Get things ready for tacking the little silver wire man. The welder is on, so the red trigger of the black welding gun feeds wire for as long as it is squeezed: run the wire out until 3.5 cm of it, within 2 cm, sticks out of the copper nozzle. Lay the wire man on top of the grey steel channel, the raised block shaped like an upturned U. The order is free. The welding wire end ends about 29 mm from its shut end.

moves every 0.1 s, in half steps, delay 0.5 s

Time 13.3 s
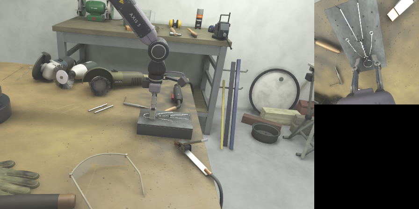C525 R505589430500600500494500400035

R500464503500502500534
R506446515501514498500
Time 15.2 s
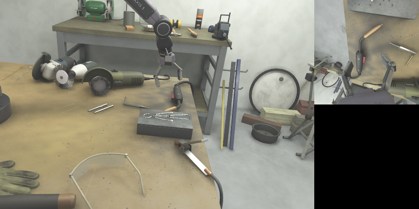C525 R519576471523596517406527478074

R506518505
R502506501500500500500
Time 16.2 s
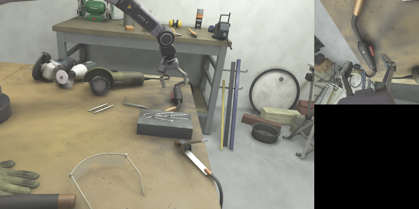C525 R525585483529593522404527509074

R505518504
hold
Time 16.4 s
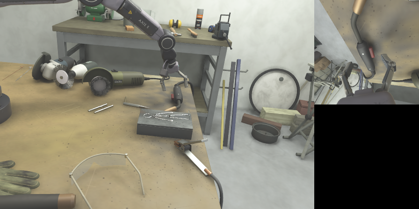C525 R526590484528593523404527504074

hold
hold
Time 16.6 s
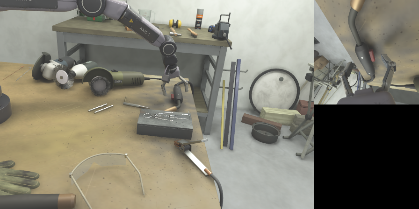C525 R528594485527593523404527503074

R500500500500500500460
R500500500500500500460
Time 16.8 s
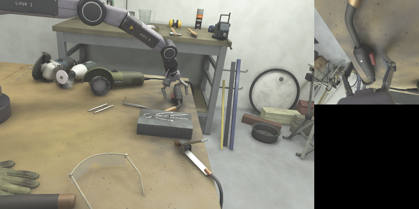C525 R528597486527593523404527503074

R500500500500500500460
R500500500500500500460
R500500500500500500466
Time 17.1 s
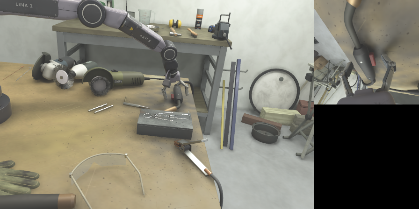C525 R528597486527593523404527503074

hold
hold
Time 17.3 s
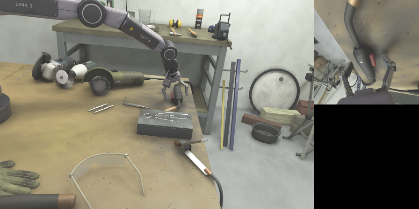C525 R528597486527593523404527503071

hold
hold
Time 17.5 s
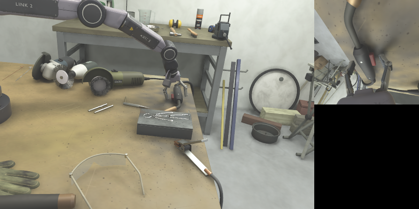C525 R528597486527593523404527503056

R499502502500500500520
hold
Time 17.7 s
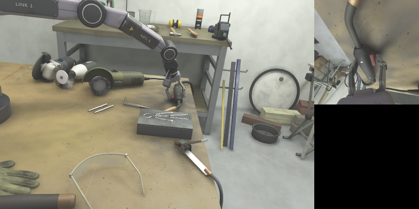C525 R529596486528593524404528503042

hold
hold
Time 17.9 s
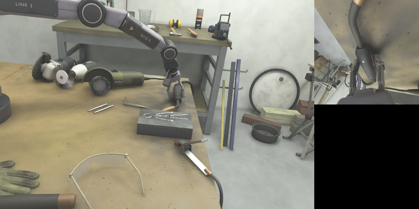C525 R529596486528593524404528503040

hold
hold
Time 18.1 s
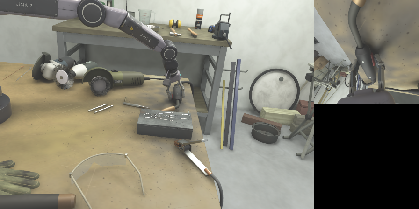C525 R528596486527593524404528503040

hold
hold
